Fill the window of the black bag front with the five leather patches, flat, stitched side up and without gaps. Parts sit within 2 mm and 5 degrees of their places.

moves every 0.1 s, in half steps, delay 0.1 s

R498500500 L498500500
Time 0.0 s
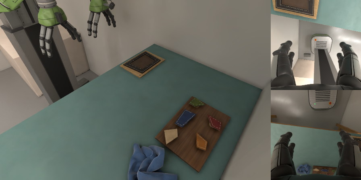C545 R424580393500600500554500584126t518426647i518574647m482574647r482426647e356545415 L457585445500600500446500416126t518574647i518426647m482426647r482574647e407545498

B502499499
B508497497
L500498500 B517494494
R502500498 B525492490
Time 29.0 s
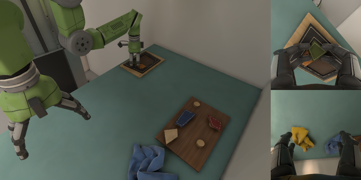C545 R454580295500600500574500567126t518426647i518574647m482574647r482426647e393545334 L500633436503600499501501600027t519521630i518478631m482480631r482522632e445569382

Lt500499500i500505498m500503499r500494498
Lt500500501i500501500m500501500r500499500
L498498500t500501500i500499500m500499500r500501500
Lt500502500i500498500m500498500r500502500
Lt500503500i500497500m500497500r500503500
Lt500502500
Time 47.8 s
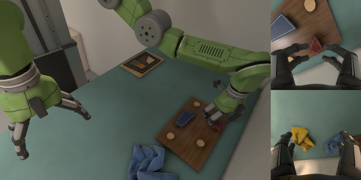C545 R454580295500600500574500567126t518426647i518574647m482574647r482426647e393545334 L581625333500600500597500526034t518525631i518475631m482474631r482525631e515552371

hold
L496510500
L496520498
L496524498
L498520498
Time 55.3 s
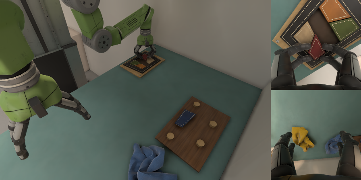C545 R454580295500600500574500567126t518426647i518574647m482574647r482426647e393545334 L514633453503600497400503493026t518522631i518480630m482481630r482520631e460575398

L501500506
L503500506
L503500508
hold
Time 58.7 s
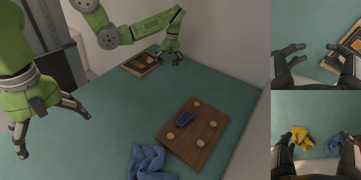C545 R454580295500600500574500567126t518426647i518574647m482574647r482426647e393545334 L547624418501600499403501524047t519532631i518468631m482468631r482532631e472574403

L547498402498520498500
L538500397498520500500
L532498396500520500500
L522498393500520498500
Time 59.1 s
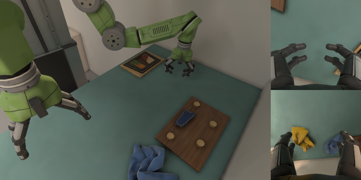C545 R454580295500600500574500567126t518426647i518574647m482574647r482426647e393545334 L556624397500600500407500537047t519532631i518468631m482468631r482532631e480574401

L514498392498520498500
L503498391498520500500
L497500390498522500500
L491500390498522500500
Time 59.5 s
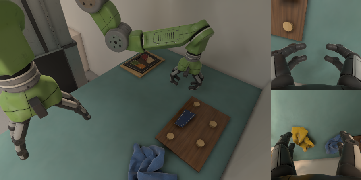C545 R454580295500600500574500567126t518426647i518574647m482574647r482426647e393545334 L558624375500600500414500550047t519532631i518468631m482468631r482532631e484573396

L487498391498520500500
L481502391500520500500
L480506394500520500500
L479510404498518500500
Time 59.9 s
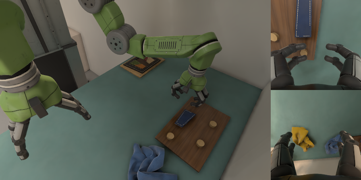C545 R454580295500600500574500567126t518426647i518574647m482574647r482426647e393545334 L555625353500600501422499562047t519532631i518468631m482468631r482532631e488571389

L480512418498516500500
L485512443498512500500
L490506463498508500500
L494502483
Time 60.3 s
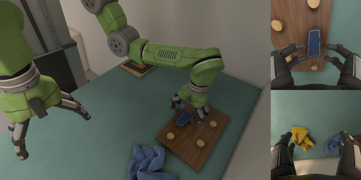C545 R454580295500600500574500567126t518426647i518574647m482574647r482426647e393545334 L552627339500600501428499569047t519532631i518468631m482468631r482532631e489570383

L497500494
hold
hold
L498508500
L498518498
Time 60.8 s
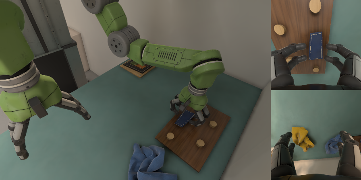C545 R454580295500600500574500567126t518426647i518574647m482574647r482426647e393545334 L552627338500600500428500569047t519532631i518468631m482468631r482532631e489570383

L498518500
L500512500
L500506502
L498502502
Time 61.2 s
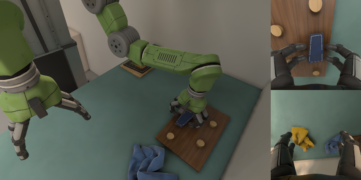C545 R454580295500600500574500567126t518426647i518574647m482574647r482426647e393545334 L552631338500600500428500569047t519532631i518468631m482468631r482532631e490570383

hold
hold
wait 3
Lt500496500i500505500m500505500r500495500
hold
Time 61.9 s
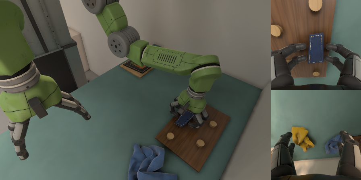C545 R454580295500600500574500567126t518426647i518574647m482574647r482426647e393545334 L552631338500600500428500569047t519532631i518469631m482468631r482532631e489570383

Li500505500m500505500r500495500
Lt500495500i500505500m500505500r500495500
Li500505500m500501500r500499500
Lt500496500i500505500
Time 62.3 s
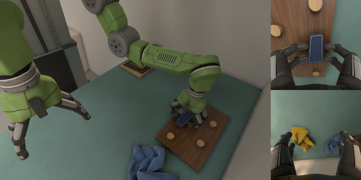C545 R454580295500600500574500567126t518426647i518574647m482574647r482426647e393545334 L552631338500600500428500569036t519526631i518475631m482473631r482527631e489570383

L498500500t500501499i500502499m500502499r500498499
Lt500499498i500505498m500506498r500494498
Li500505497m500507498r500493498
hold
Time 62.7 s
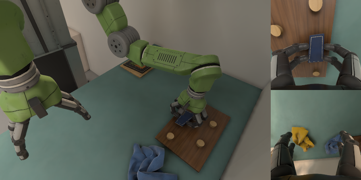C545 R454580295500600500574500567126t518426647i518574647m482574647r482426647e393545334 L552631338500600500428500569034t519526630i518476631m482474630r482527631e489570383

Lt500497499i500505498m500507498r500492497
Li500505498m500508497r500491496
Lr500490496
Lt500499500i500503499m500504499r500495499
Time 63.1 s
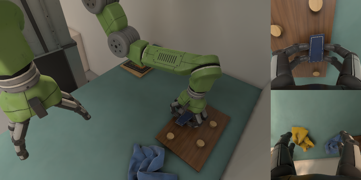C545 R454580295500600500574500567126t518426647i518574647m482574647r482426647e393545334 L552631338500600500428500569033t519526630i518477630m482474630r482527631e489570383

Lt500501500i500501500m500501500r500500501
Li500499500m500499500r500501500
Lt500502500i500498500m500498500r500502500
Lt500502500i500497500m500497500r500503500
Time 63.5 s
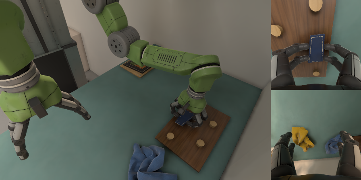C545 R454580295500600500574500567126t518426647i518574647m482574647r482426647e393545334 L552631338500600500428500569035t519527630i518476630m482474630r482528631e489570383

Lt500503500i500497500m500496500r500504500
Lt500504500i500496500m500496500r500504501
Li500495500r500502500
hold
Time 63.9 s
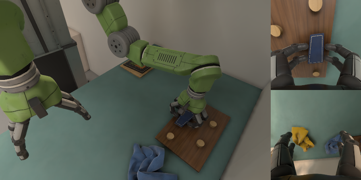C545 R454580295500600500574500567126t518426647i518574647m482574647r482426647e393545334 L552631338500600500428500569043t519531630i518472630m482469631r482532631e489570383

Li500497500r500500499
L498494500
L498488500
L498482500
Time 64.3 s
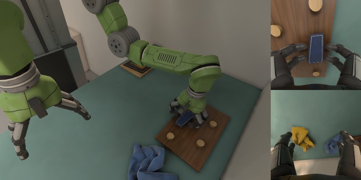C545 R454580295500600500574500567126t518426647i518574647m482574647r482426647e393545334 L552631338500600500428500569047t519532630i518469630m482468630r482532631e489570383

L500478502
L498480502
L498488500
L498494500
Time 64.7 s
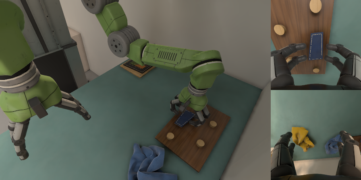C545 R454580295500600500574500567126t518426647i518574647m482574647r482426647e393545334 L552627338500600500428500569048t519532630i518469630m482468630r482532631e489570383

hold
hold
hold
L498510502500502498500
L498520502500504498500
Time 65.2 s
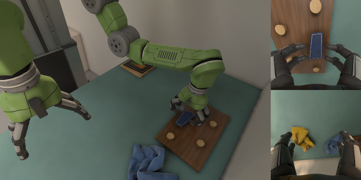C545 R454580295500600500574500567126t518426647i518574647m482574647r482426647e393545334 L552627338500600500428500569048t519532630i518469630m482468630r482532631e489570383

L498522502500504500500
L500514502
hold
L498502500
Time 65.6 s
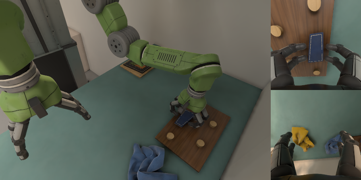C545 R454580295500600500574500567126t518426647i518574647m482574647r482426647e393545334 L552631338500600500429500571048t519532630i518469630m482468630r482532631e489570383

hold
hold
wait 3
Lt500496500i500505500m500505500r500495500
hold
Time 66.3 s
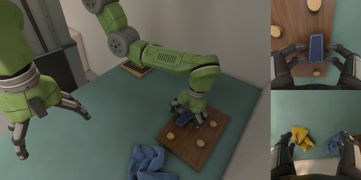C545 R454580295500600500574500567126t518426647i518574647m482574647r482426647e393545334 L552631338500600500429500571047t519532630i518469630m482468630r482532631e489571383

Lm500505500r500495500
Lt500495500i500505500m500505500r500495500
Li500505500m500500501r500499500
Lt500496500i500505500m500499500
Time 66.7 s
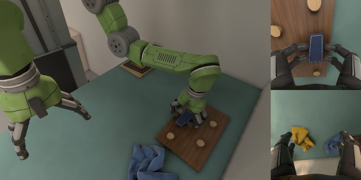C545 R454580295500600500574500567126t518426647i518574647m482574647r482426647e393545334 L552631338500600500429500571036t519526630i518474630m482473631r482527631e489570383

Lt500502500i500501500m500502499r500498499
Lt500500499i500504498m500506498r500494498
Lt500499499i500505498m500507498r500493498
hold
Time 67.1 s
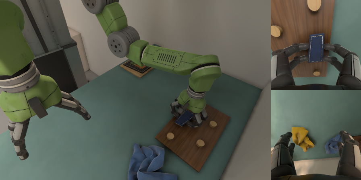C545 R454580295500600500574500567126t518426647i518574647m482574647r482426647e393545334 L552631338500600500429500571034t519526630i518476630m482473631r482527631e489570383

Lt500497499i500505498m500507497r500492497
Li500505498m500508497r500491497
hold
Lm500509497
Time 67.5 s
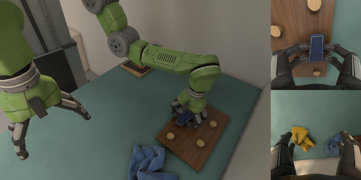C545 R454580295500600500574500567126t518426647i518574647m482574647r482426647e393545334 L552631338500600500429500571033t519526630i518477630m482474630r482527631e489570383

Lr500490496
Lt500499499i500503499m500504498r500495498
Lt500501500i500501500m500501500r500499500
Li500499500m500499500r500501500
Lt500502500i500498500m500498500r500502500
Lt500503500i500497500m500497500r500503500
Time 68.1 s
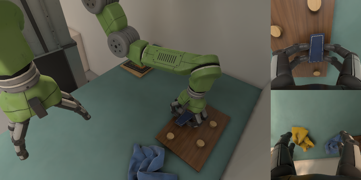C545 R454580295500600500574500567126t518426647i518574647m482574647r482426647e393545334 L552631338500600500429500571034t519526630i518477630m482473630r482527631e489571383

Lt500504500i500496500m500496500r500504500
Lt500504500i500494500m500496500r500504500
Li500494500r500502500
Lt500502501
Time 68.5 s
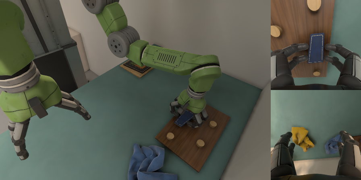C545 R454580295500600500574500567126t518426647i518574647m482574647r482426647e393545334 L552631338500600500429500571043t519531630i518472630m482469630r482532631e489571383

hold
L498494500
L498488500
L498482502
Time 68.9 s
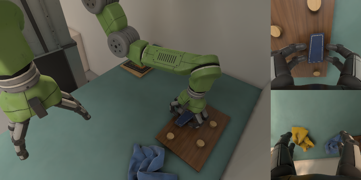C545 R454580295500600500574500567126t518426647i518574647m482574647r482426647e393545334 L552631338500600500429500571048t519532631i518469630m482468630r482532631e489570383

L498478502
L498480500
L498488500
L498494500
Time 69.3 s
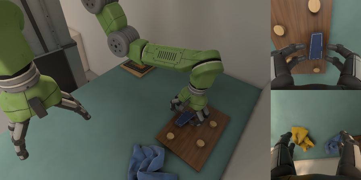C545 R454580295500600500574500567126t518426647i518574647m482574647r482426647e393545334 L552627338500600500429500571048t519532631i518469630m482468630r482532631e489570383

hold
hold
hold
L498510502500504500500
L498520502500506500500
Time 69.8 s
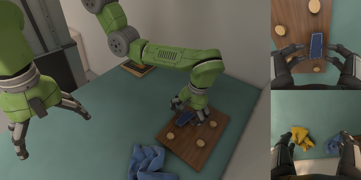C545 R454580295500600500574500567126t518426647i518574647m482574647r482426647e393545334 L552627338500600500430500571048t519532631i518469630m482468630r482532631e489570383

L496522500498506500500
L498514500
L498508502
hold
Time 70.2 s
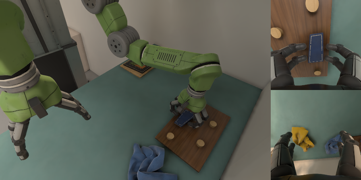C545 R454580295500600500574500567126t518426647i518574647m482574647r482426647e393545334 L552631338500600500432500573048t519532631i518469630m482468630r482532631e489571384

hold
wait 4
Lt500495500i500504501m500505500r500495500
L498500500
Li500505501r500495500
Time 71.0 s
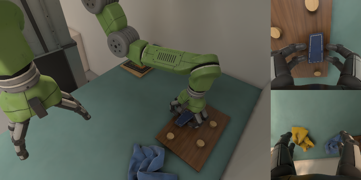C545 R454580295500600500574500567126t518426647i518574647m482574647r482426647e393545334 L552631338500600499432500573044t519530631i518470630m482470630r482530631e489571384

Lt500495500i500505500m500505500r500495500
Li500505500m500500501r500499500
Li500505500m500499500
Lt500502499i500501499m500501499r500498499
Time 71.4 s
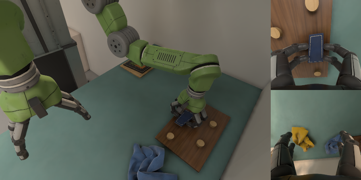C545 R454580295500600500574500567126t518426647i518574647m482574647r482426647e393545334 L552631338500600499432500573034t519525631i518475631m482473631r482527631e489571384

Lt500500499i500504498m500506498r500494498
Lt500499498i500505497m500507498r500493497
hold
Lt500498499i500504498
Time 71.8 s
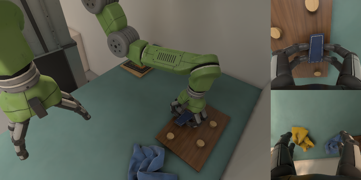C545 R454580295500600500574500567126t518426647i518574647m482574647r482426647e393545334 L552631338500600499432500573033t519525630i518477630m482473630r482527631e489571384

Li500505498m500507497r500492497
Lt500497499i500506498m500508497r500491497
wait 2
L498486502
L498472504500498500500
L505462522500492500500
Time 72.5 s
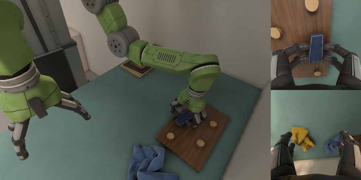C545 R454580295500600500574500567126t518426647i518574647m482574647r482426647e393545334 L552630338500600499432500573032t519525630i518477630m482473630r482527631e489570384

L508464547502484502500
L515476577502472502500
L520488598502464502500
L517498611502460502500
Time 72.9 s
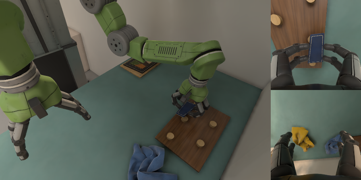C545 R454580295500600500574500567126t518426647i518574647m482574647r482426647e393545334 L554624350499600500422500563032t519525630i518477630m482473630r482527631e488571389

L515500615502460502500
L509500614504460502500
L505498612504460502500
L495500611504458502500
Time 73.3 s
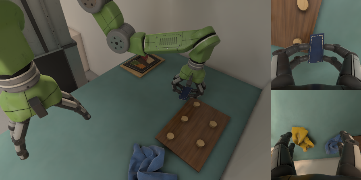C545 R454580295500600500574500567126t518426647i518574647m482574647r482426647e393545334 L557624373498600501408498538032t519525630i518477630m482473630r482527631e485572396

L489500614504458502500
L477500611504460502500
L466498609504460502500
L454498602506460501500
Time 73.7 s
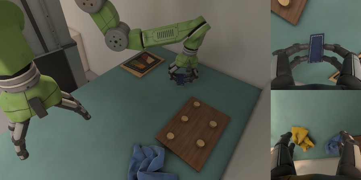C545 R454580295500600500574500567126t518426647i518574647m482574647r482426647e393545334 L554624396497600501401496510032t519525630i518477630m482473630r482527631e479574401

L443500597506460501500
L432500592506460501500
L425498585504460502500
L419498580506460501500
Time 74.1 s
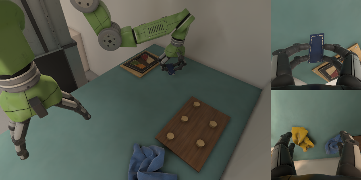C545 R454580295500600500574500567126t518426647i518574647m482574647r482426647e393545333 L542624416495600503402496481032t519525630i518477630m482473630r482527631e469575403

L414502576506460501500
L410508573506458501500
L409514567506460501500
L416524558506464501500
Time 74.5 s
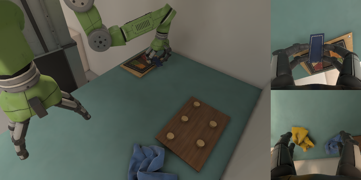C545 R454580295500600500574500567126t518426647i518574647m482574647r482426647e393545333 L525625431494600504412497454032t519525630i518477630m482473630r482527631e457575399

L427530549504470502500
L448526534504478502500
L464518522504484502500
L481508512
